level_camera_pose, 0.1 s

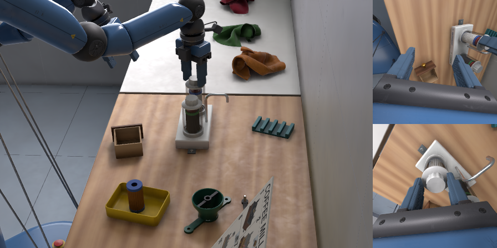R -14 885 1521, 0 100 1, 73 0 -68, 46. L -222 840 1570, 42 91 -4, 86 -41 -32, 75. Base. Camera 1831, -2 57 82, 100 4 0
R497721630500600501573500432046 L444710643542591496586459468075 B500500500

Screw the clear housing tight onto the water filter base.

hold
